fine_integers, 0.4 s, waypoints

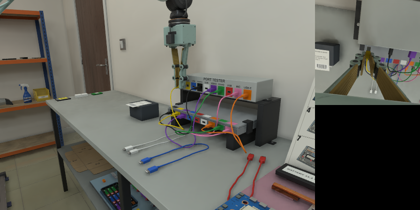R 904 -205 195, 0 0 -100, 0 -100 0, 14. Camera 268 -917 343, 56 79 -25, 81 -59 -4
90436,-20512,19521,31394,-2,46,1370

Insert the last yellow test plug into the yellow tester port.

91593,-20531,19556,31393,-4,42,0
